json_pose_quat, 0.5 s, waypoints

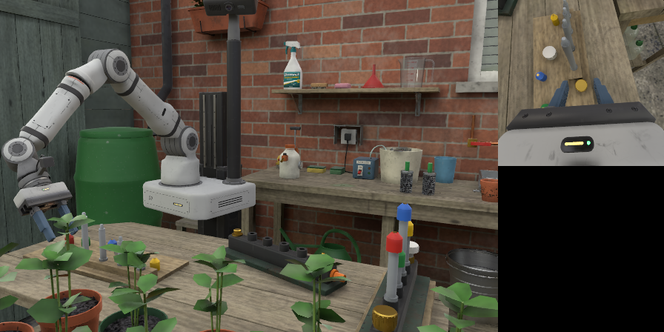R 634 246 76, -11 63 -77, 99 16 0, 48. Camera 1053 1165 373, -76 -63 -15, -64 77 1
{"arm": {"position": [0.634, 0.246, 0.076], "rotation": [0.259, -0.609, -0.717, -0.219], "gripper": 0.048}}

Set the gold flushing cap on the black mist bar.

{"arm": {"position": [0.630, 0.256, 0.026], "rotation": [0.264, -0.609, -0.715, -0.219]}}
